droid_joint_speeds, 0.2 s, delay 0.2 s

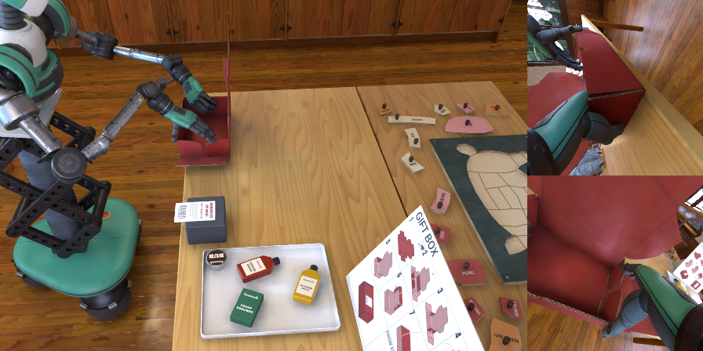R joints 44 31 -45 109 16 -88 54, 542 -121 877, 5 -2 -100, 99 -13 6, 96, tips 5 -8 123, 24 125 114, 4 129 120, -15 123 115, -36 120 89. L joints 37 37 -40 94 59 -42 -77, 600 120 828, 72 4 -69, -2 100 4, 6, tips 17 -36 124, 21 -56 125, 4 -57 124, -12 -58 121, -27 -60 109. Torso joints 247. Base. Camera 715 -1465 1892, 4 75 -66, 100 -6 -1

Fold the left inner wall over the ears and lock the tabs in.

[0.12, 0.29, 0.33, -0.13, 0.67, 0.30, -0.74, 0.27, 0.000, 0.115, 0.008, -0.003, -0.045, 0.008, 0.000, 0.017, 0.002, 0.002, 0.005, 0.001, -0.001, 0.005, 0.000, 0.06, 0.00, 0.00, 0.01, 0.02, -0.13, 0.08, 1.00, 0.000, 0.000, 0.000, 0.000, 0.000, 0.000, 0.000, 0.000, 0.000, 0.000, 0.000, 0.000, 0.000, 0.000, 0.000, 0.001, 0.000, 0.000, 0.00]
